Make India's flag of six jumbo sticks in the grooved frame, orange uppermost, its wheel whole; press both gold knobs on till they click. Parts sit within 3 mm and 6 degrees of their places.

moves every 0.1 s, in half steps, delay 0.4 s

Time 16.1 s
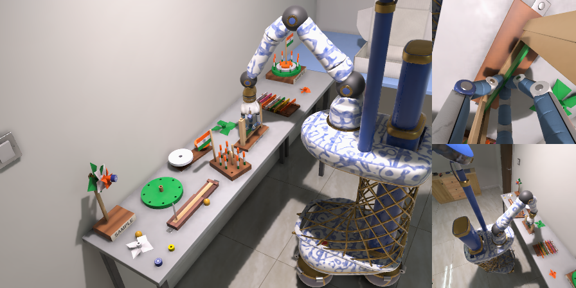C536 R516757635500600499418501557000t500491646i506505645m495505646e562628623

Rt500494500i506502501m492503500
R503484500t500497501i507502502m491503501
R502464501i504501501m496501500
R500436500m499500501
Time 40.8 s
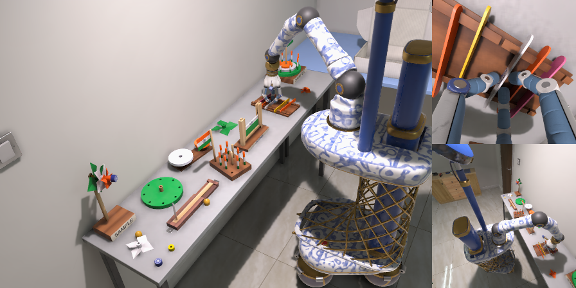C536 R550765704500600500425500566016t500484646i514508646m486508646e581643657

Rt500503500i498499500m502499500
Rt500505500i496498500m504498500
hold
Rt500505500i496498500m504498500
Rt500505500i496498500m504498500
Rt500500499i496497500m504498500
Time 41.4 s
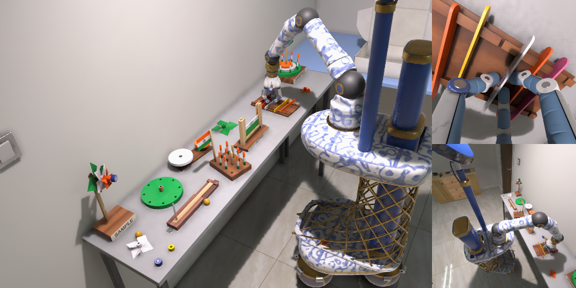C536 R550765704500600500425500566014t500485647i513507646m487508646e581643658

Rt500499500i500500499m505497500
Ri501500499m505496499
Rt500502499i498498499m502498499
Rt500513493i484490490m514491489
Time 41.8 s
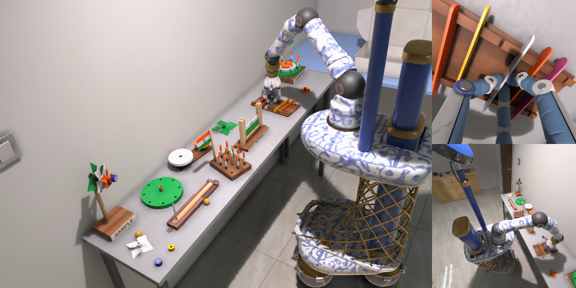C536 R550765704500600500425500566006t500490647i510506647m490506647e581643658

Rt500523486i471483479m526484477
Rt500529480i466480469m533480467
R500496500i468481469m531481469
R500484500
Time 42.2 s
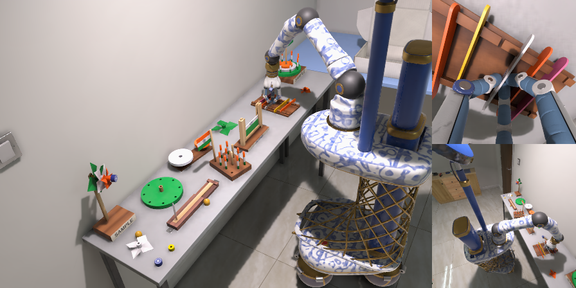C536 R550765704500600500425500566004t500488647i509505646m493505647e581643658

R500466500m531481469
R499442494500498500500
R495424486
R487412470501496498500
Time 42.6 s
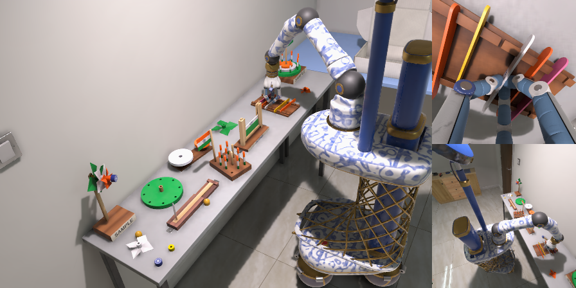C536 R550765704500600500425500566000t500491646i505504645m495504645e581642657

R478406456
R474406445498496499500
R470412437498496499500
R465422428498496499500
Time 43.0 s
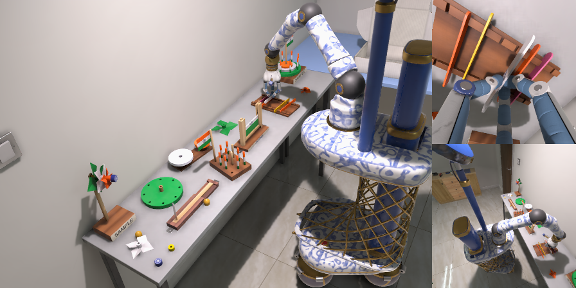C536 R549751702500600500424500565000t500491646i505504645m495504645e583632650

R460436417
R456458409498498499500
R454476402498496499500
R451488400498496499500
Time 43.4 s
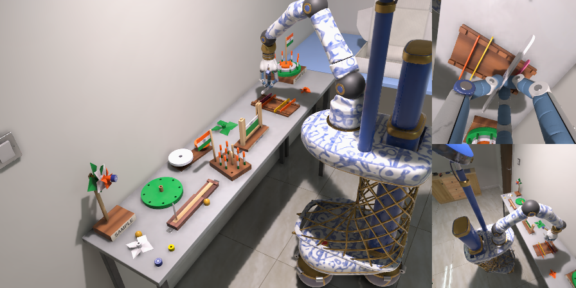C536 R543731690500600501422500563000t500491646i505504645m495504645e585621636

R452496398498496499500
R452500398
R452502398497496500500
R454504402497496500500
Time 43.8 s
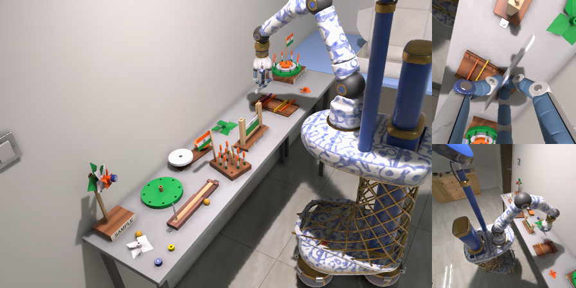C536 R533723670501600501421500561000t500491646i505504645m495504645e585616624

R457508412498496499500
R466510432
R480510454
R491506478
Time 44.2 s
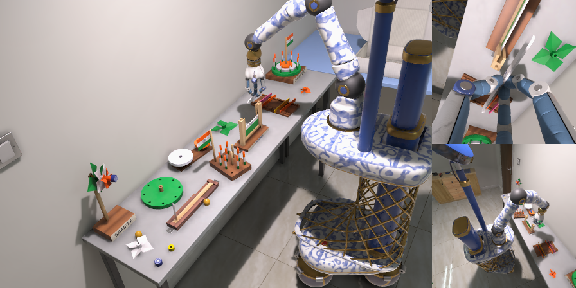C536 R522723648501600501419501559000t500491646i505504645m495504645e581615617

hold
hold
hold
R499514502499500502500
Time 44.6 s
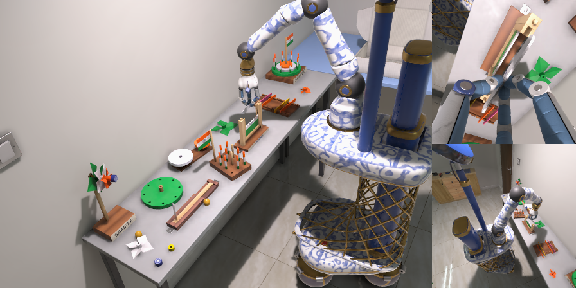C536 R515725635502600501418501558000t500491646i505504645m495504645e578615614

R500528503497500500500e491510518
R500530503497500500500
R499526502
R501526498
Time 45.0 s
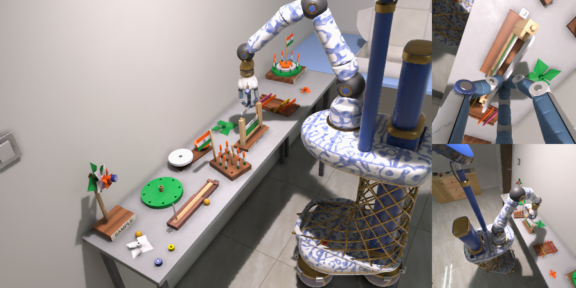C536 R515726635502600500418501558000t500491646i505504645m495504645e577616615

R500532500
R502540501
R502548501
R500542500
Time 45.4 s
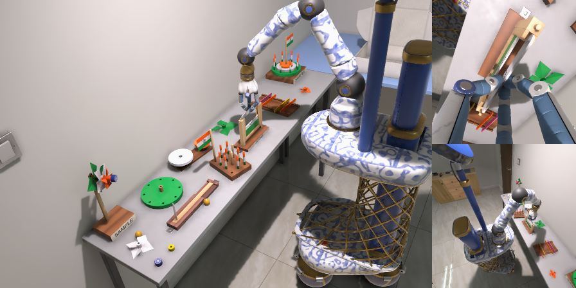C536 R515732635501600499418502558000t500491645i505504645m495504645e575618618

R500528500
R500514500
hold
hold
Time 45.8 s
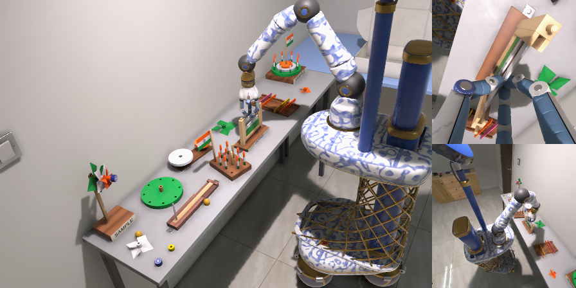C536 R516741635502600499418502557000t500491645i505504645m495504645e570621620

hold
Rt500522486i474484477m526484477
R500500500t500509496i489493493m511493493
Rt500499500i501500500m499500500
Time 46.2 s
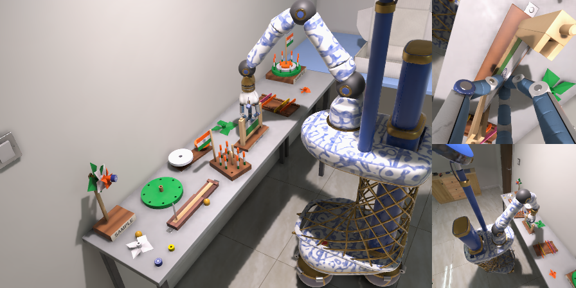C536 R515744635501600499418502557000t500491645i505504645m495504645e569622621

Rt500499500i501501500m499501500
Rt500499499i501501499m499501499
Rt500499499i501501499m499501499
Rt500496500i505502500m495502500
Rt500494500i506502501m494502501
